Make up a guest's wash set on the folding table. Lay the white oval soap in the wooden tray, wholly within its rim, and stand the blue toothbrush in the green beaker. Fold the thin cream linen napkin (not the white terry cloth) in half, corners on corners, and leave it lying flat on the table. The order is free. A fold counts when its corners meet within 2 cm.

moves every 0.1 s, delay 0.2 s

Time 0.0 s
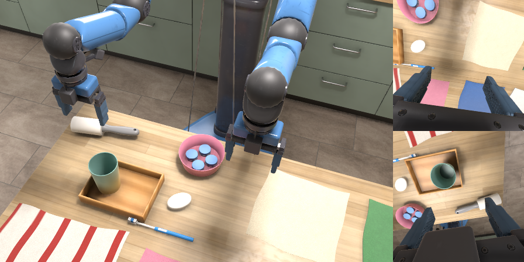C550 R433679416500600500405500533094e458645488 L535677381500600500595500468094e560644452

hold
R504500500499499500500 L501500500499501500500
R510500498498497500497 L503500499497503501497
R521500496496493499500 L508500499496506501500
R533500493495488498496 L515500498495510501495
R543500492495485498500 L520501497495514501500
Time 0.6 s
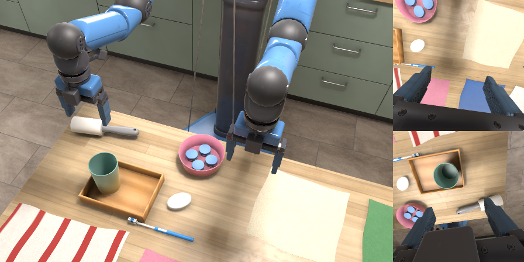C550 R436679415500600498404501529091e459646488 L536677380499600497593500464092e560645453

R548500491495484497500 L523502497497516500497
R548500490494484497500 L524501497498517499500
R547501490494483497494 L524502497498518498497
R547501491494483497500 L523502498498518498500
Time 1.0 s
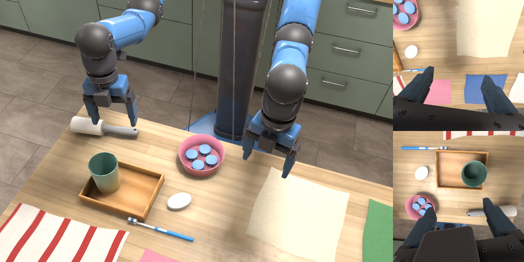C550 R455679411505599490400506507087e466650490 L545678379497600492584498445086e565649455

R547500491494484497500 L523501498499517498497
R547500491494484497500 L523501498499517497500
R548500491493484497495 L524501498499517497497
R548500491493484496500 L524502498500517498500
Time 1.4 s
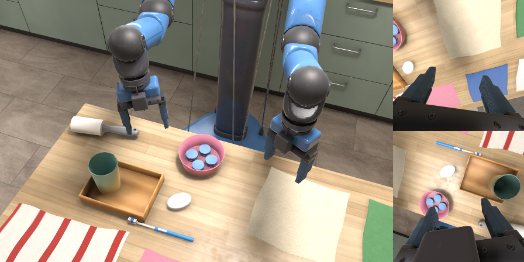C550 R476680407513598484402509481081e475652490 L555679378498599490566494425080e570652456

R548500491494484496497 L525502497500517498500
R548500491494483497500 L524501497500518498500
R547499492493483497497 L524501498501518497495
R547500492493484497500 L524501498501517497500
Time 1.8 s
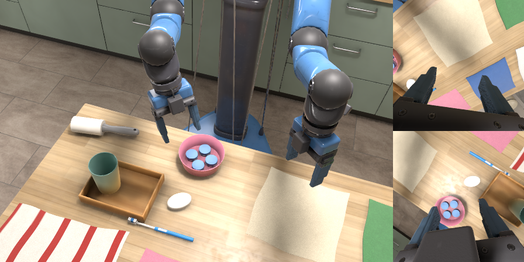C550 R497680403522595479411511456073e482653490 L566680376498599490543492410077e575652455

R548500492493484497497 L523501498501517498497
R548500492494484497500 L524501498501517498500
R548499492494484497497 L524502499502518498497
R547499492493484497500 L524502499502518498500
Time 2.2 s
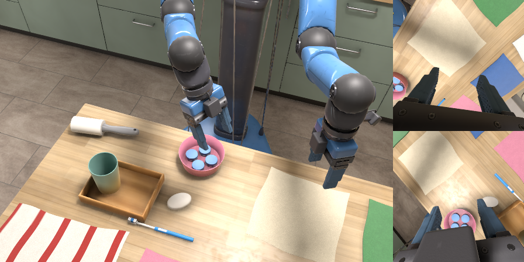C550 R518680399532592476425509434067e490651489 L576680375499600492517492402069e580652454

R547500492493483497497 L523501498502517499500
R546500492494484497500 L523501498503517499500
R545499493494485497500 L523501499503517499495
R536499495495488497500 L523501499503517499500
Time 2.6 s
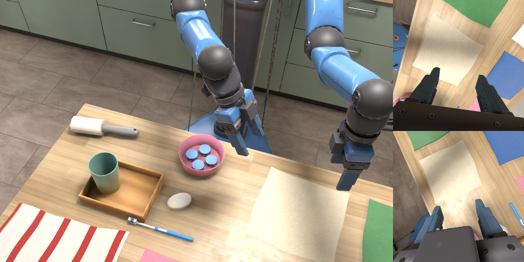C550 R539680395542588477445504417061e497646486 L587681375500600496490496401066e585650453

R524499497496492498500 L522501499502516500500
R513499498497495499500 L517501499501513500500
L512500499501509500500
L506499499500505499500
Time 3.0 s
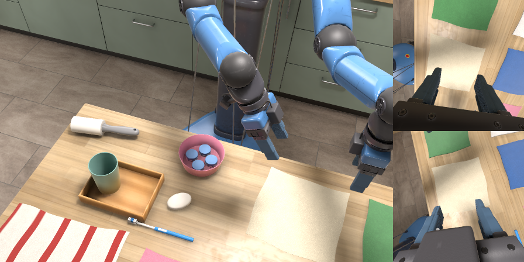C550 R554680393548585479459500409061e503639483 L597682374499600500466500406061e590647450

hold
L500500501500500500500
hold
hold
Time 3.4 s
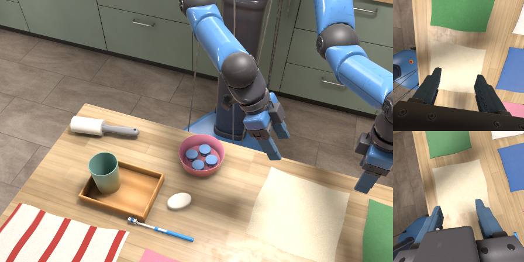C550 R554680393549585478460500408061e504638482 L599682374500600500460500409061e591646450

hold
L500500500
R500503500e500502500 L499503500e500504500
R500508500e500508500 L499507500e500509500
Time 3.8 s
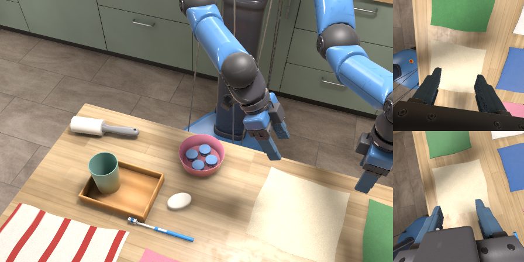C550 R554680393548585478460500409061e504638482 L599682374500600500460500408061e592646450

R500514501e500514500 L500513501e500514500
R500518500e500517500 L500518500e500518501
R500523500e500519500 L500523500e500521501
R500524500e500520500 L500524500e500521501
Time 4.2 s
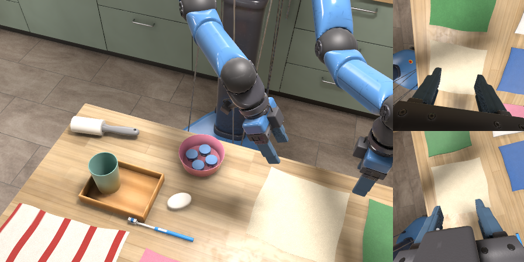C550 R554685393548585478460500409061e504641483 L599687374500600500460500408061e591649450

R500522501e500520500 L500522500e500521501
R500520501e500520500 L500520501e500521500
R500518501e500520500 L500518501e500520500
R500518500e500519499 L500518500e500520500
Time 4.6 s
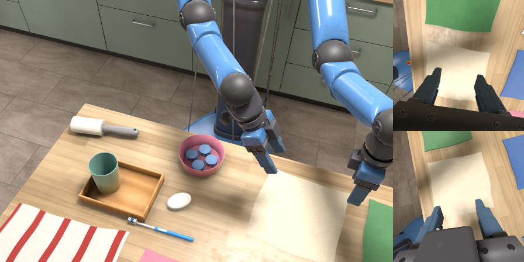C550 R554695393548585478460500408061e504650483 L599697374500600500460500408061e591658450

R500519500e500519499 L500520500e500521500
R500521500e500520500 L500521500e500521500
R500520500e500520500 L500519500e500520500
R499519501e500520500 L500519500e500520500
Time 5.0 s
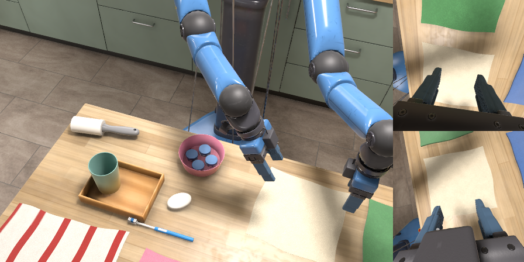C550 R554704393548585478460500408061e504659483 L599706374500600500460500408061e591667450

R499518501e500519500 L500518501e500520500
R500519500e500518499 L500519501e500520500
R500519500e500519499 L500519500e500520500
R500518500e500520500 L500519500e500520500
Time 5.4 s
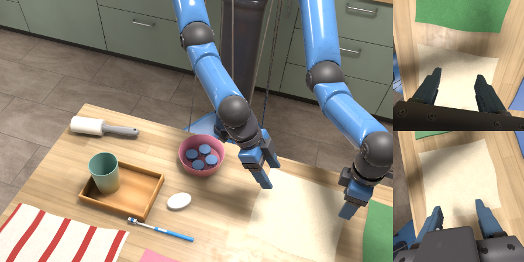C550 R554713393548585478460500409061e504668483 L599715374500600500460500408061e591676450

R500519500e500520500 L500519500e500520500
R500519501e500520500 L500519500e500520500
R500519501e500519500 L500519500e500520500
R500519501e500519500 L500519501e500520500
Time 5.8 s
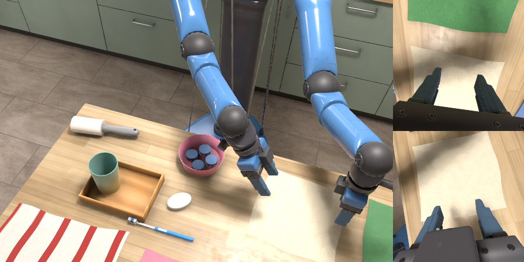C550 R554722393548585478460500409061e504677483 L599724374500600500460500408061e591685450

R500517500e500518499 L500516501e500519500
R500512500e500518499 L500511500e500518499
R500505500e500511499 L500506500e500511499
hold
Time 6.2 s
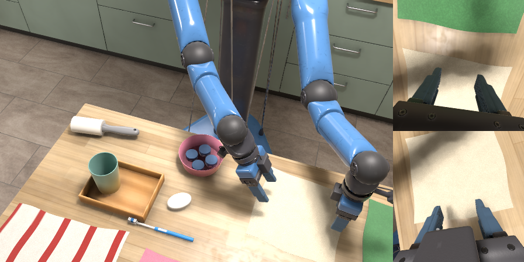C550 R554729393548585478460500408061e504685483 L599731374500600500460500408061e591693450

hold
hold
R500501501
L500500500
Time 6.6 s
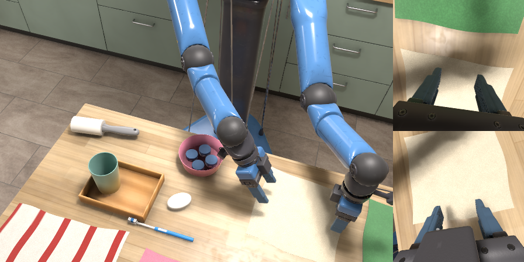C550 R554730393548585478460500409061e504688482 L599732374500600500460500408061e591696450

R500504500 L500503500
R500508500 L500510500
R499513501 L500517500
R497516502501499500500 L501523500
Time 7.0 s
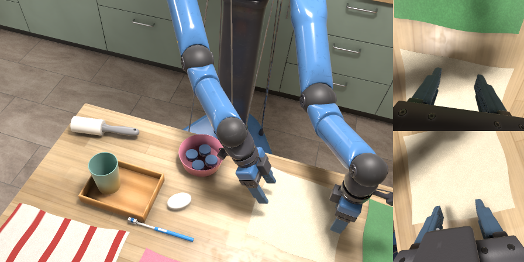C550 R554731393548585478460500409061e504688483 L599733374500600500460500408061e591696450

R495513502 L501522500
R496506501500500500500 L500517500
R498503501 L500510500
L500509501500499500497
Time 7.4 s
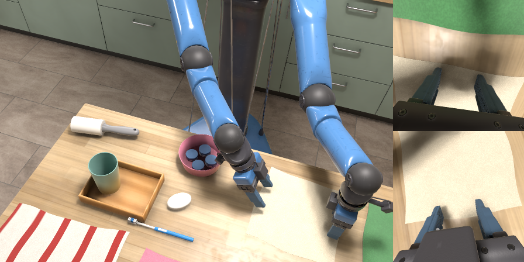C550 R552737394549585480460501408061e503689483 L599742373500600500460500408061e591698451

R501502499 L500507500500499500496
R502503498 L500506500500500500509
R502503498
hold
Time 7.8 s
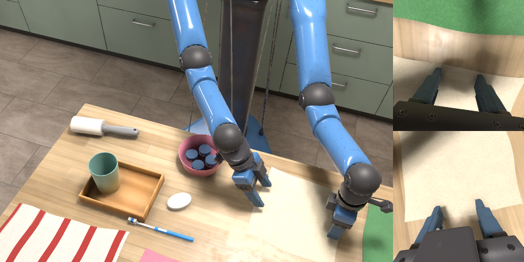C550 R552738394549585479460500408061e503690483 L599742373501600500460500408061e591698451

R501501499
L500505501
hold
hold
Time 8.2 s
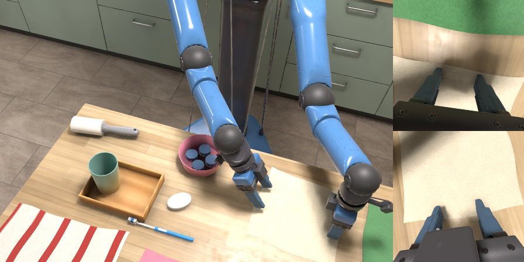C550 R553738394549585479460500408061e503689483 L599742373501600500460500408060e591698451

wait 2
R501501499
R501502499
R501502499
R501502499
hold
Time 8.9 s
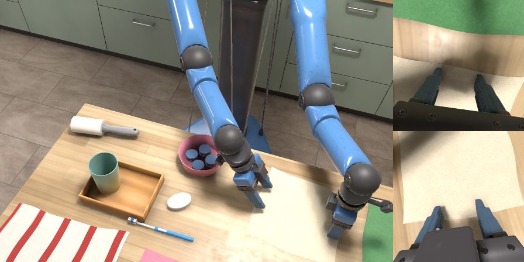C550 R553738394549585479460500408061e503689483 L599742373501600500460500408060e591698451

R501502499
hold
hold
hold
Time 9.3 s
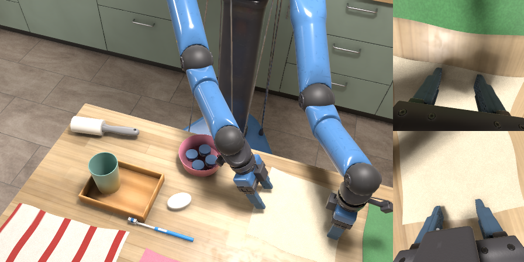C550 R553739393549585479460500408061e503688483 L599742373501600500460500408060e591698451

R501501500
R501502499
R501502499
R501501499
R501502499
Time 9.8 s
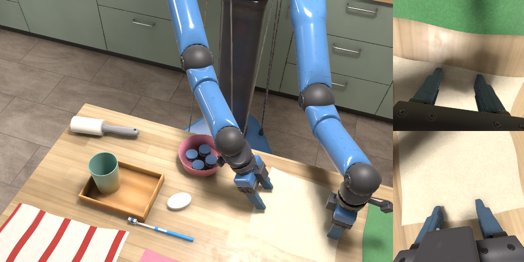C550 R553740393549585479460500408061e503688482 L599742373501600500460500408060e591698451

R501502499
R501502500500500500497
hold
hold
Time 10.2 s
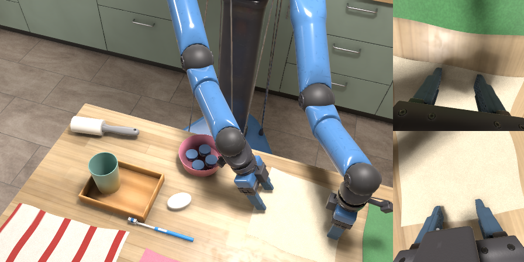C550 R554740393549585479460500408061e504688482 L599742373501600499460500408060e591698451

R500502500500500500496
hold
R500502499501500500503
hold
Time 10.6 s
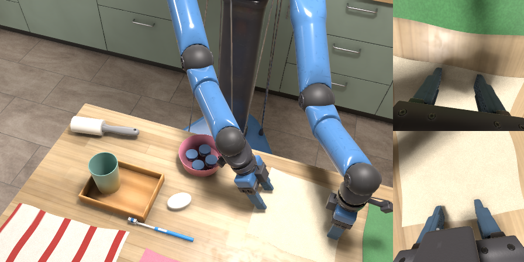C550 R554740393549585479460500408057e504688482 L599742373501600500460500408060e591698451

hold
hold
R500502500500500500496 L500505501500500501497
hold
R501503499500501500490 L500505501501500500490
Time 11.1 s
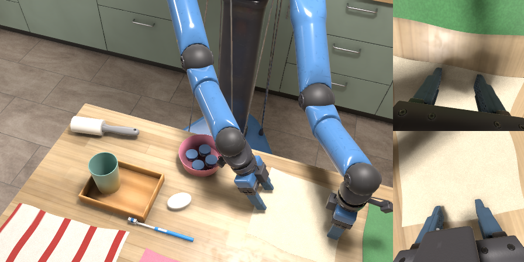C550 R554740393549585479460500408060e504687482 L599742373501600499460500408060e591698451

L500505501501501500490
R501504500501501501490 L500505500500501500490
R501504500501501500490 L500505500500501500490
R501504499501500500490 L500505500500501500490
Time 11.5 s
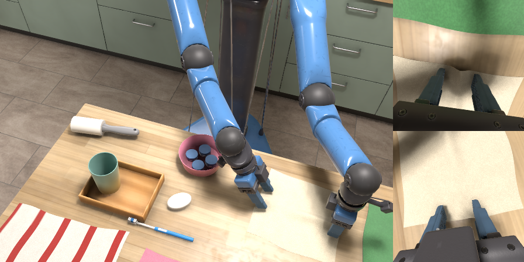C550 R554740393549585478459500409050e504688482 L599742373500600500460500409050e591698451

R501504499501500500490 L500505500500501500490
R501505500501501500490 L500505500500501501490
R501505500501501500490 L500505500501500501490
R500505500501500500490 L500505499501500500490
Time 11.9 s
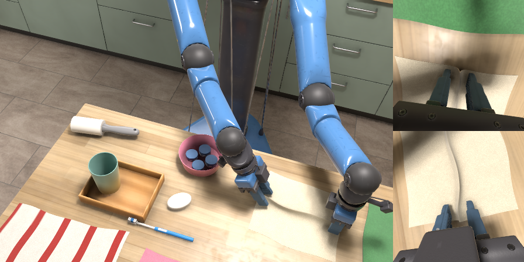C550 R554740393549585479459501409030e504687482 L599742374501600499458500409030e591698452

R500505500501500500490 L500505499500501500490
R500505500501501500494 L500505500500501500494
R501505500501501500494 L500505500500501500494
hold
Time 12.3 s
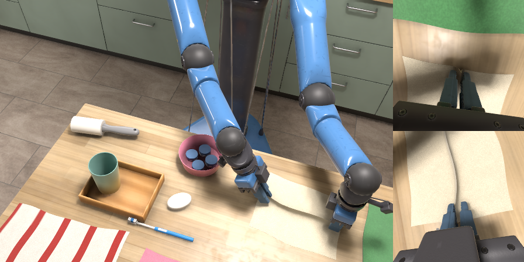C550 R554740393549585478458501409011e504687482 L599742373500600500458500409011e591698451

hold
R500505500501501500500 L500505500501501500500
hold
L500504500
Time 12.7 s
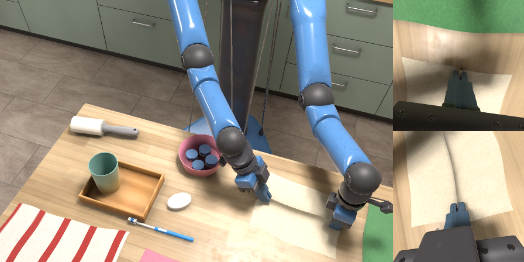C550 R554740393549584478457501410002e504687482 L599742373500600499457499410003e591698452

hold
R500505500501501500500 L500504500500501500500
hold
R500505500501500501500
hold
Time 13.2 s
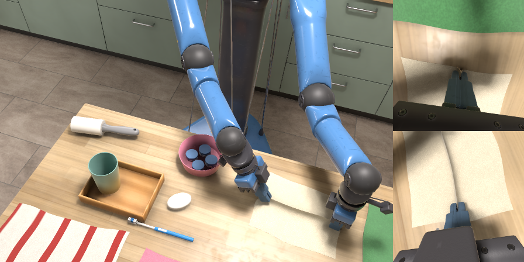C550 R554740393549584478456502410002e504688482 L599742373500600499456499410002e591698452

hold
R499501499498497501500 L500500500500497501500
R498495498496495503500 L500494499498495502500
R496483495493497504500 L499482495495496503500
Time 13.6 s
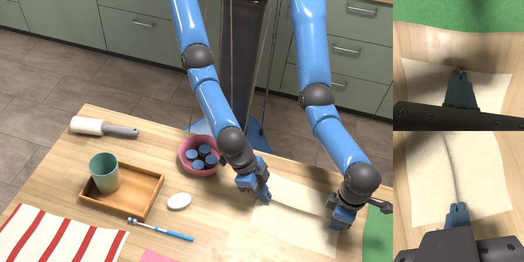C550 R554740393548585478457502410002e504687482 L599742373500600499456499410002e591698452

R495470493492499504500 L498470492493499504500
R494463491492500503500 L496462489492500504500
R494460488491500503500 L495459487491500503500
R493461486492500504500 L495460486492500503500
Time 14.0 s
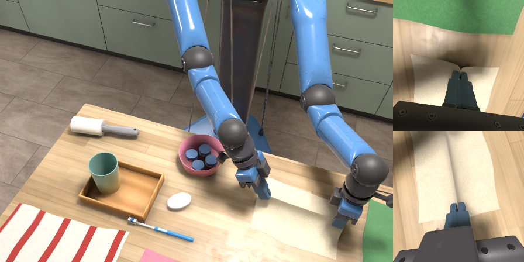C550 R553731390545585471460490409002e504690484 L599733371495599491460490409002e592699452

R494464487493500504500 L495464487493500503500
R496473490494500503500 L496473490494500503500
R497482494496500502500 L498483494496500502500
R498490498 L500491497
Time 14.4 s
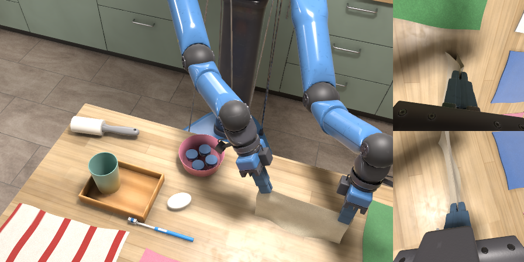C550 R550715385541583461461477411002e504687482 L596716365491597479461477411002e593694449

L500497500
hold
R500501500
hold
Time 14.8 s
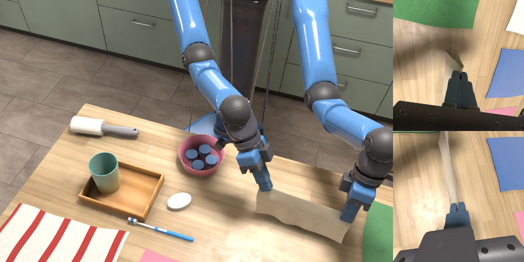C550 R550711384540582459462475411002e505685481 L596713364489597477462475411002e593693448

hold
hold
R500504503498500501500 L501504502498500501500
R502509505496500502500 L502509505496500502500
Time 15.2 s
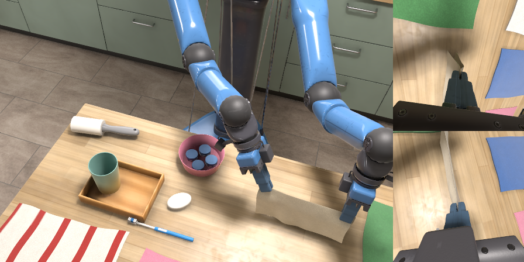C550 R550712383540582460462475411002e505685481 L596713364489597477462475411002e593693448

R504516510493500503500 L505516510493500503500
R506521515491500504500 L507522514490500504500
R508525519490500505500 L508525519490500504500
R509524521490500504500 L509524521490500504500
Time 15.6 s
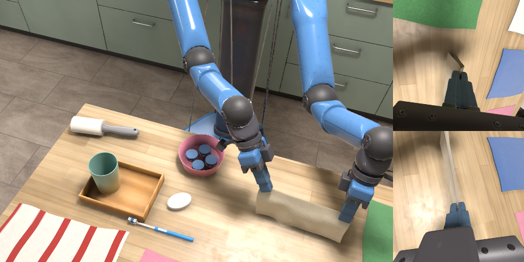C550 R551717387537580453463467413002e505692485 L597719367486594470462467414002e594699453

R509524522490500504500 L510523522491500504500
R509522523491500504500 L510522522492500504500
R509519523492500503500 L509519522492500503500
R509517522493500503500 L510517522492500503500
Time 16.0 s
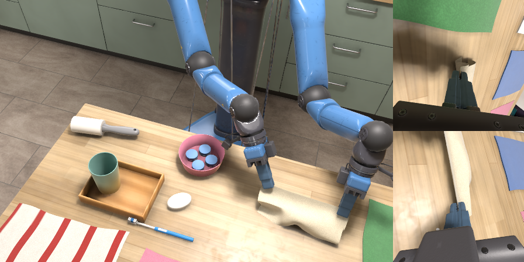C550 R555728396532574442465452419002e506707499 L601729376480588457465452419002e596714468

R509515521494500503500 L510515521493499503500
R508513519494500503500 L508513519494500503500
R505510514495500502500 L506510514496500502500
R504506509497500501500 L504507509498500501500
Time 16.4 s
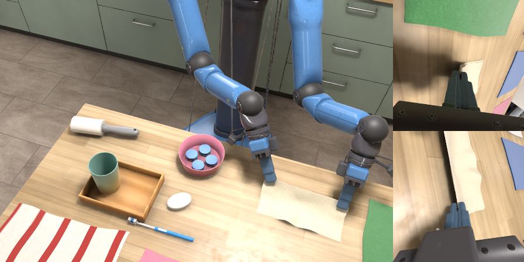C550 R559735405529569434468442425002e506716511 L605736385476581447468442425002e597723483

R501503504 L502503504499500500500
hold
R500500500
hold
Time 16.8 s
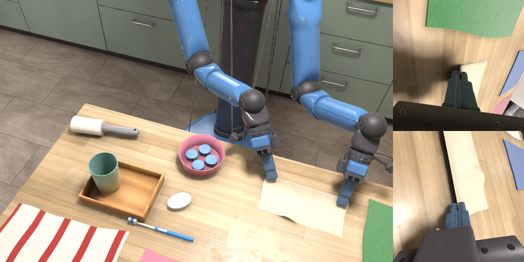C550 R560737409528567431469439427002e506719516 L607739389475579444469439427002e596726490

R500499501500500500517 L500500500500500500517
hold
hold
hold
hold
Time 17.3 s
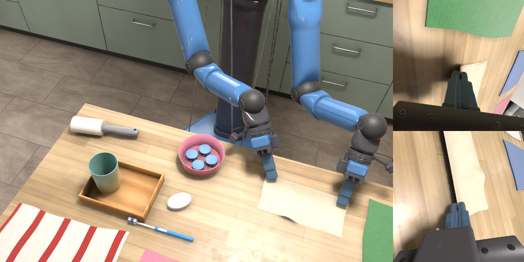C550 R560737409528567431469439427002e506719516 L607739389475579444469439427002e596726490

hold
L500499501
R502498503 L501498503
R503495506 L502496506
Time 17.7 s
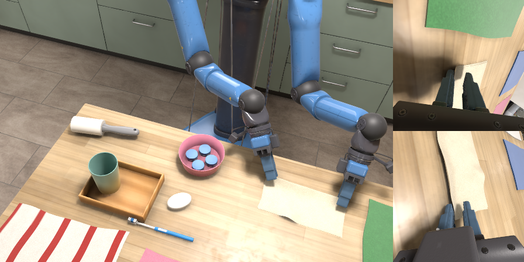C550 R560737409528567432469439427019e506719516 L607739389475579444469439427019e596726490

R504488510 L504490509
R503480511501500501503 L505483511500500500504
R496473505502499502500 L503472508499500500500
R487470498504497504510 L501462503498500500519
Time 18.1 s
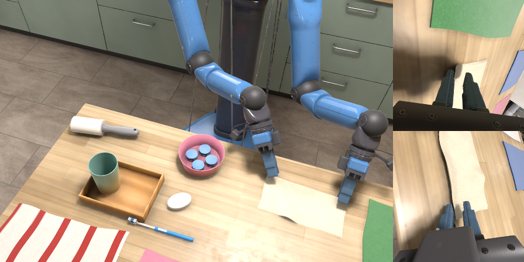C550 R561735411528567432469439427019e506720517 L608737391475579444469439427019e597726490

R474474491507495508500 L501455500497499500500
R465481487509493511507 L500452498495499501522
R460484486511491512500 L500450498494499501500
R459485487511491512508 L500449498494498501521
